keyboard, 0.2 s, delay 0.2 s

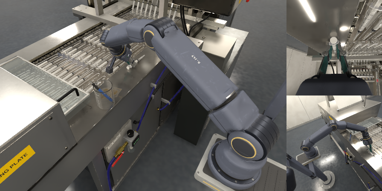R -53 558 775, 34 82 46, -81 0 59, 13. Camera 1503, 0 71 71, 100 -1 0

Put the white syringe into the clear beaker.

> a1 r12 s2 e1 j1 x4
